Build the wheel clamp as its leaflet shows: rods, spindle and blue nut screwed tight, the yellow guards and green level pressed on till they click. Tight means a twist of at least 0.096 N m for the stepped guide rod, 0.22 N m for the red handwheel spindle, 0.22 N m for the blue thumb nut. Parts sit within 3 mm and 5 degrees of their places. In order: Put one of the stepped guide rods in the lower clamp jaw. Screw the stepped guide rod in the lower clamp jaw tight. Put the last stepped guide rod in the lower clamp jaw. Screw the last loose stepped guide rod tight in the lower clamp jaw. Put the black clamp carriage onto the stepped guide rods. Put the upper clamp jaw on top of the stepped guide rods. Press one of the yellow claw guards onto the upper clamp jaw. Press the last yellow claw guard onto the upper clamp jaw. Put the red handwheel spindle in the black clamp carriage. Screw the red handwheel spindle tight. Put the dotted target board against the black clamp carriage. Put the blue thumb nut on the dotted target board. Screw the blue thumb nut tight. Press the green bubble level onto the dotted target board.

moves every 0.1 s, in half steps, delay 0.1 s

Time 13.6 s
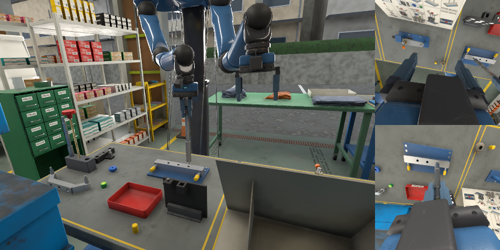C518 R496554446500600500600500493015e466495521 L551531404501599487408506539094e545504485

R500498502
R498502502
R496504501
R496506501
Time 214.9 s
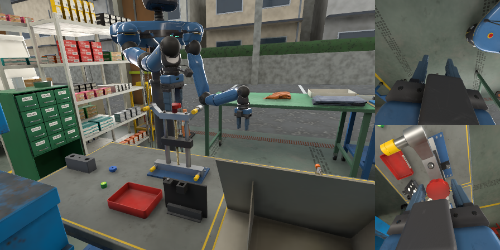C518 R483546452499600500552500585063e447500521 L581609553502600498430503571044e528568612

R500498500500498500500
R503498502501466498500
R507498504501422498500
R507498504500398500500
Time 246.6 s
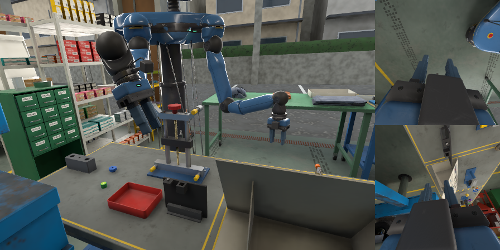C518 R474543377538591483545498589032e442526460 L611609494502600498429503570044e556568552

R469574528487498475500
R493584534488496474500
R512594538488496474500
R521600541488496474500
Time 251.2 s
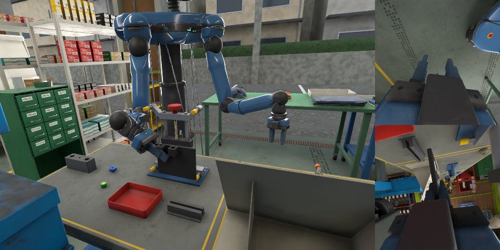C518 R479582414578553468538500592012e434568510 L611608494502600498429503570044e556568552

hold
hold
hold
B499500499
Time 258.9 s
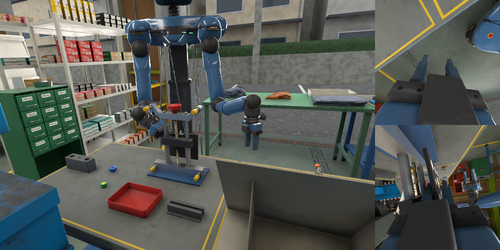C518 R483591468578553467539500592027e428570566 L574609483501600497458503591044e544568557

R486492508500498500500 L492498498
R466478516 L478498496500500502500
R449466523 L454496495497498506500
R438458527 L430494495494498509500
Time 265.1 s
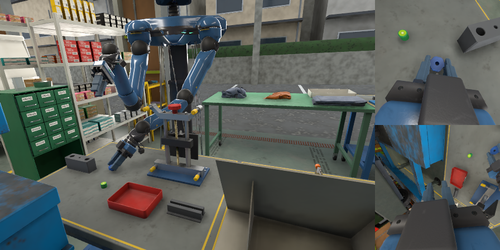C518 R407528451491568428509573568022e418555535 L405615459439564453439500579034e493552541

L540440512500482502500
L568440519498472502500
L589440525498462502500
L600440529500456502500
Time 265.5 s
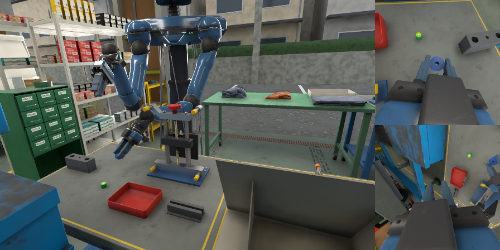C518 R407528451491568428509573568022e418555535 L416600462447564444427500569034e501561550

L602438532500454502500
L601438534498452500500
L601438538498452500500
L602438540500454502500
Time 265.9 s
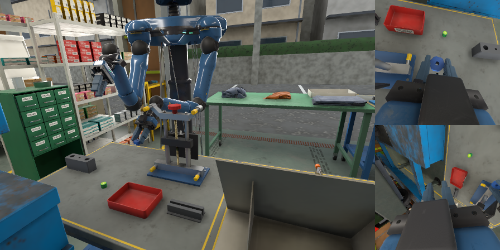C518 R407528451491568428509573568022e418555535 L438587469469563429408499540034e512568563

L602438542500454502500
L604436542500452500500
L604436542500448500500
L599440535500448500500
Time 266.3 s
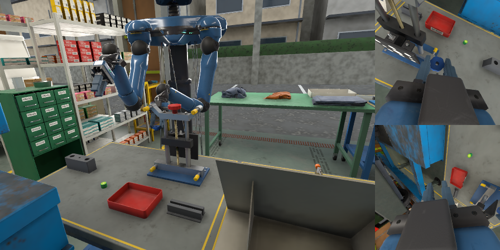C518 R407527451491568428509573568022e418555535 L461573479494563422400498506034e519571571

L593448524500448500500
L578460505500450500500
L564472486500454500500
L548486462500460500500
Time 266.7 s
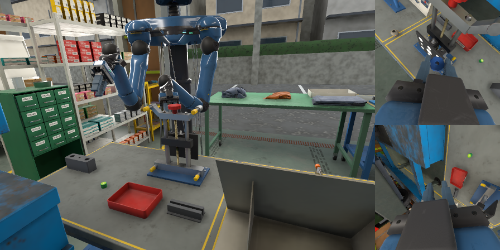C518 R407527451491568428509573568022e418555535 L480562483522563425405496469034e518571570

L535500444500464500500
L527510424500464500500
L525516413500464500500
L517522432500474500500
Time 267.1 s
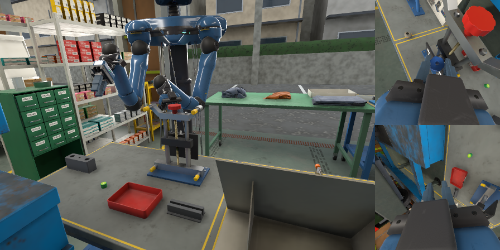C518 R407527451491568428509573568022e418555535 L487563469542563435418496443034e511567560

L510526461498486500500
L505516485498494502500
hold
hold
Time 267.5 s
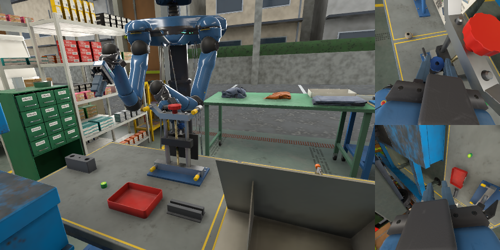C518 R407528451491568428509573568022e418555535 L490567461549563439424496435034e508564552

hold
L498502500
L498506500
L500508502
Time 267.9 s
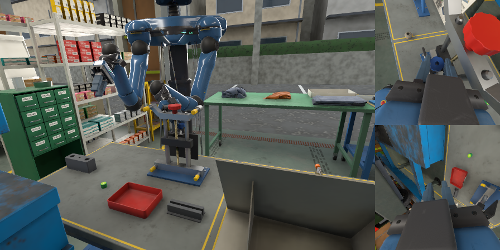C518 R407528451491568428509573568022e418555535 L489568461548563439424496435034e508564553

L500510502
L500510502
L500510500
L498510500
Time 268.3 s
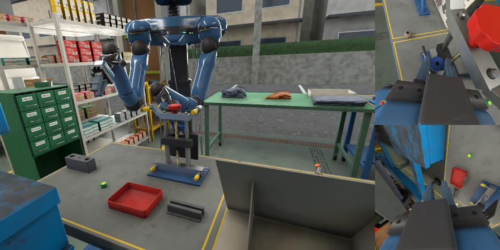C518 R407527451491568428509573568022e418555535 L489570461548563439424496435034e508564553

L500510500
L500514502500500500500
L500500500
hold
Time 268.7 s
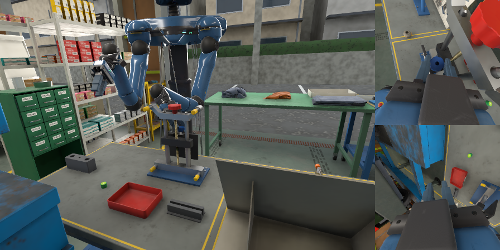C518 R407527451491568428509573568022e418555535 L489571461549561438424495435034e509564554

hold
hold
hold
hold
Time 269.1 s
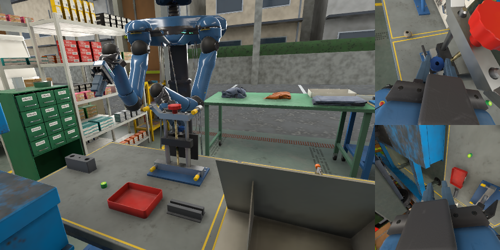C518 R407528451491568428509573568022e418555535 L489571461549562439424495435034e508564553

L500500502
L500504502
L500508502
L500510502
L500510502
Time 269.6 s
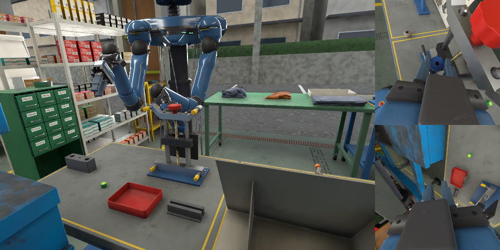C518 R407528451491568428509573568022e418555535 L489571461549562438424495435034e509565554

L500508502
hold
hold
L500502502500526500500
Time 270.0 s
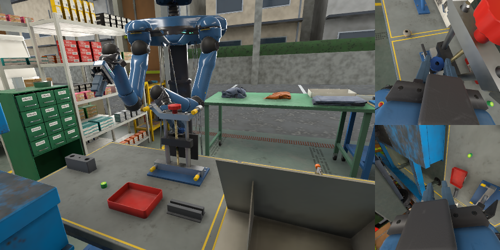C518 R407528451491568428509573568022e418555535 L489573461549562438424495435034e509565554

L498504500500552498500
L498504500500570498500
L496504499501578496500
L496504501501584496500
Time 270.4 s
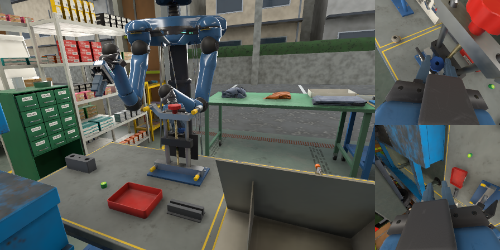C518 R407527451491568428509573568022e418555535 L489573461532561428410496457034e518569562

L496506501501586496500
L495506503501586496500
L495506503501584496500
L495506503499584496500
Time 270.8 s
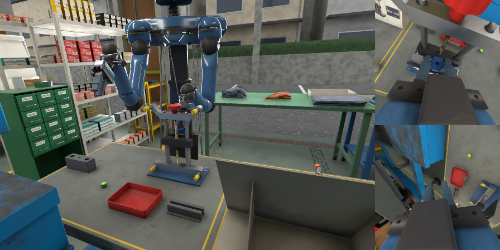C518 R407527451491568428509573568022e418555535 L488573460477561424404499528034e529572572

L495506505499590496500
L495506505499592496500
L495504505499588496500
L497504506499580496500
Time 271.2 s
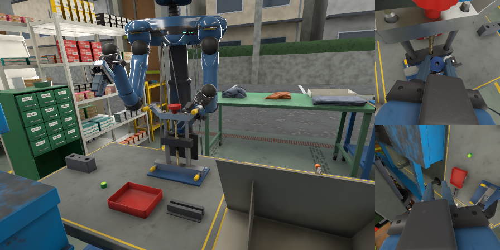C518 R407527451491568428509573568022e418555535 L487573461436561453442503581034e531570561

L497504506499570496500
L499504506500552498500
L499504504500526498500
hold
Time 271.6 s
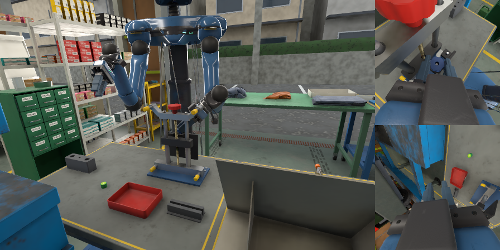C518 R407528451491568428509573568022e418555535 L487573462423562486486504599034e533564543

hold
L500500500500500500500
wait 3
L500500502500500500514
L500500502500500500510
hold
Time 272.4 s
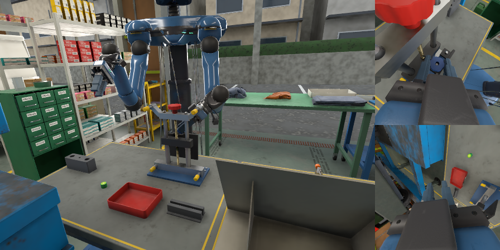C518 R407528451491568428509573568022e418555535 L487573462422562491492505600034e533563542

hold
hold
L500498500
hold
L500500498500482500500
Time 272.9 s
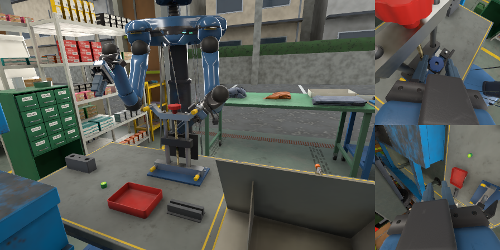C518 R407527451491568428509573568022e418555535 L487573462422562491493505600044e533563542

L500502498502456500500
L500502500502436502500
L500500500501424504500
L502500498501416504500
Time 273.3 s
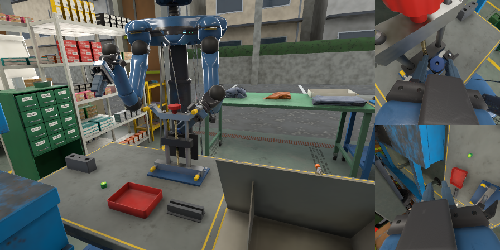C518 R407528451491569428509573568022e418555535 L487573461427562470464503593044e532568553

L505500497501408504500
L505500497501408504500
L503500496501412504500
L505498497501416504500
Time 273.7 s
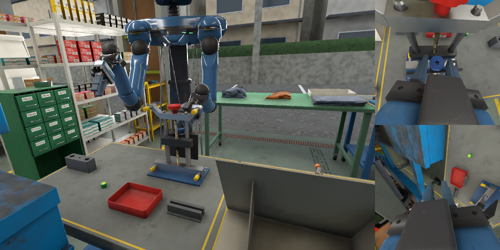C518 R407527451491568428509573568022e418555535 L488573461460561432414500551044e530572571

L506500499502414502500
L506500499502412502500
L504498499501414504500
L504498501501418504500
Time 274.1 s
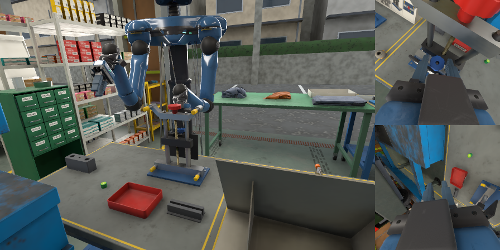C518 R407527451491568428509573568022e418555535 L489573461507561421401498489044e524571568

L506498503502426502500
L504498503502440502460
L502498502500466500460
L502500502500490500460
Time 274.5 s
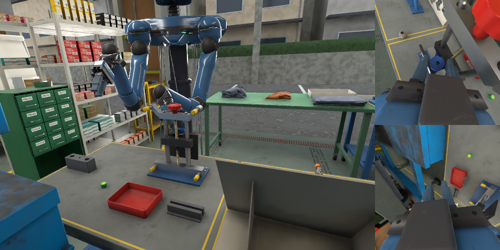C518 R407528451491568428509573568022e418555535 L489573461545562436421495439044e510566555

hold
L502500500500500500465
hold
L502500500500506500500
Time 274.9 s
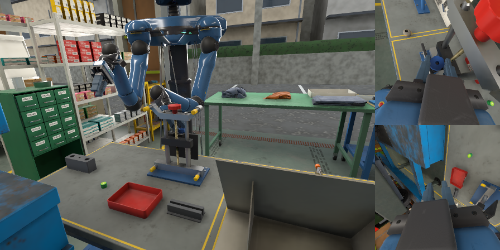C518 R407528451491568428509573568022e418555535 L489573461549562438424496435034e509565554

L502500500500528500500
L500500498500552498500
L498502498500570498500
L498502498498578498500
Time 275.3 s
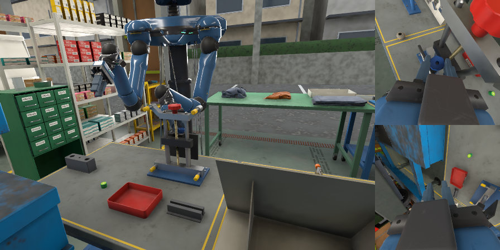C518 R407528451491568428509573568022e418555535 L489573461535562430412496452034e514568559

L498502498499584496500
L496502499501586496500
L496502499499584496500
L496502501499584496500
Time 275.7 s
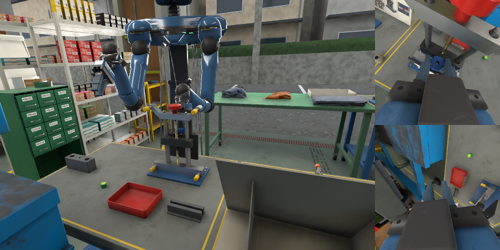C518 R407527452491568428509573568022e418555535 L488573461495561421400498505034e527572571

L496504501499586496500
L495502503499592496500
L495502503499592496500
L495502503499588496500
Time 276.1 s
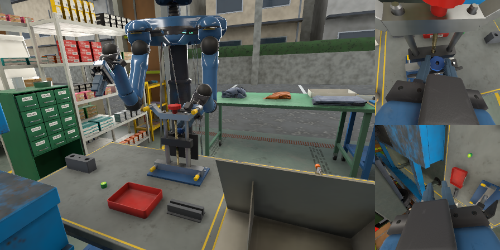C518 R407527451491568428509573568022e418555535 L487573461444561444430502571034e531571566

L495502505498578498500
L495502505498568498500
L497502504498548498500
L497500504500522498500
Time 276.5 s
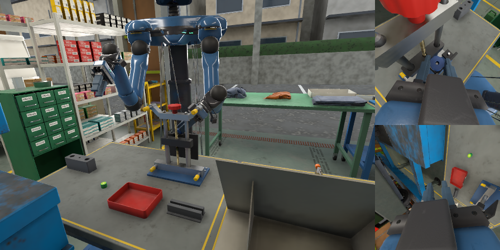C518 R407528451491568428509573568022e418555535 L487573462423562484483504598034e533565546

L497500504500506500500
hold
hold
L500498502500500500500
hold
